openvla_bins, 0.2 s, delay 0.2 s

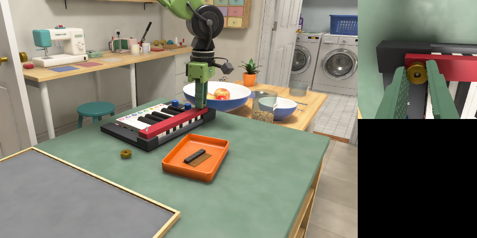R 66 -36 815, -1 93 37, -39 34 -86, 23. Camera 1158, 1 -93 -37

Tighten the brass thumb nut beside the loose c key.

128 128 128 127 185 153 25
